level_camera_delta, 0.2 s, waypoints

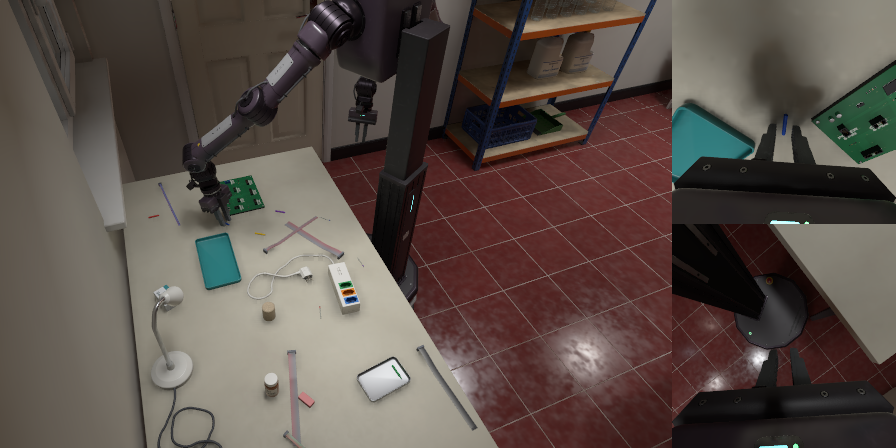R 137 1064 1589, -5 97 -25, -98 0 20, 17. L -355 1159 1194, 23 96 -12, 47 0 88, 21. Base. Camera 1178, 3 70 72, 100 -4 0

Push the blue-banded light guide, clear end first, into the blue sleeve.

R500500500 L500505499500500500500 B500500500
